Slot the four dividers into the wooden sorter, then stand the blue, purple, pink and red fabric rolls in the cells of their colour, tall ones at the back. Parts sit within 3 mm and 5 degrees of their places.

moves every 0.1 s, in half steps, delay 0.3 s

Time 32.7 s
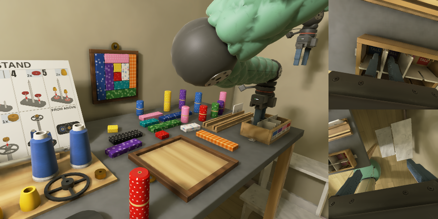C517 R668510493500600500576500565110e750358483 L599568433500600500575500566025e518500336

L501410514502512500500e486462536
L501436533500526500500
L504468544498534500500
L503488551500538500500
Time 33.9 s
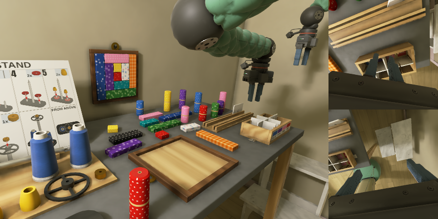C517 R668510493500600500576500565110e750358483 L601549457500600500599500510025e519482361

L503500551502538502500e529480549
L503500549500538500500
L505500550500540500500
L503500551502538500500
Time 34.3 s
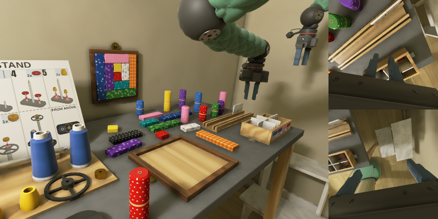C517 R668510493500600500576500565110e750358483 L601550469500600500598500481025e523477370

L503500549502538500500
L503502549500538500500
L503502549500538502500
L505504550502538500500
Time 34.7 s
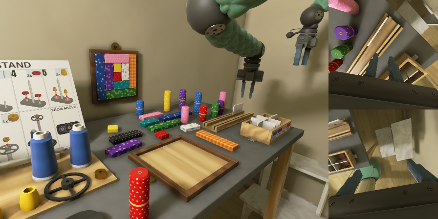C517 R668510493500600500576500565110e750358483 L602551481500600500588500453025e529473379

L501508543502532500500
L500512529500524500500
L502508516502514500500
L501502504e518498516
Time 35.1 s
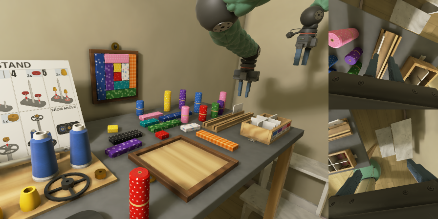C517 R668510493500600500576500565110e750358483 L603553492500600500572500431025e536471387

hold
L499496496500500502500
hold
L502504498
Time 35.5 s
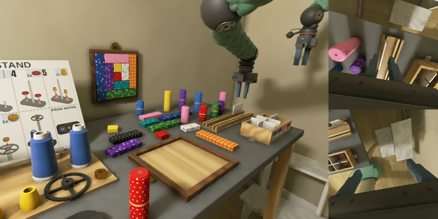C517 R668510493500600500576500565110e750358483 L603554494500600500567500426025e538470388

L502522498
L502540498500502500500
L500554498
L502550498
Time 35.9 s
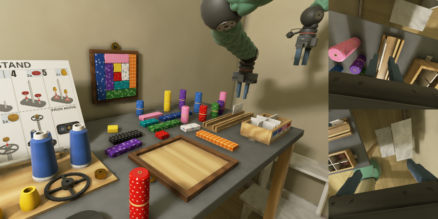C517 R668510493500600500576500565110e750358483 L603557494500600500567500426025e539471389

L499538496
L499520496
L499506496
hold
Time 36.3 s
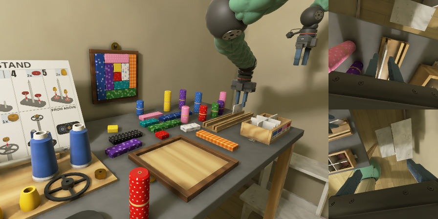C517 R668510493500600500576500565110e750358483 L603568494500600500567500425025e543476388

L500496498500500500476
hold
hold
hold
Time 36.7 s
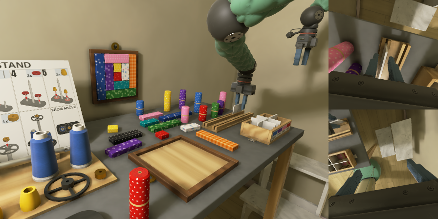C517 R668510493500600500576500565110e750358483 L603569494500600500567500425025e544477388

L499492496
L499474496
L501452496e498480511
L503424493500496500500e488468509
